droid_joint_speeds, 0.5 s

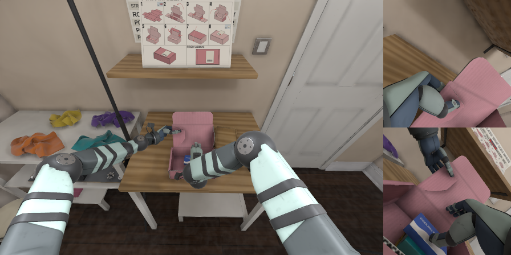R joints 102 -9 40 91 56 59 20, 591 -9 862, 56 1 -83, 83 -2 56, 65, tips 16 7 105, 18 84 106, 3 86 105, -10 86 102. L joints 88 29 49 65 -27 -8 26, 682 67 950, 13 -99 -6, -94 -14 31, 3, tips 13 -20 104, 17 -36 103, 4 -36 104, -10 -46 100. Torso joints 717. Base. Head 0 42. Camera 136 2 1457, 74 0 -67, 0 -100 0

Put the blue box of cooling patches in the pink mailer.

[0.00, 0.00, 0.00, 0.00, 0.00, 0.00, 0.00, 0.08, 0.000, 0.000, 0.000, 0.000, 0.000, 0.000, 0.000, 0.000, 0.000, 0.000, 0.000, 0.000, -0.01, 0.00, 0.00, -0.01, 0.00, 0.00, 0.00, 1.00, -0.004, -0.001, -0.002, 0.000, -0.003, 0.001, 0.001, 0.001, -0.002, 0.000, 0.000, 0.000, -0.001, 0.000, 0.000, 0.000, 0.00, 0.00]
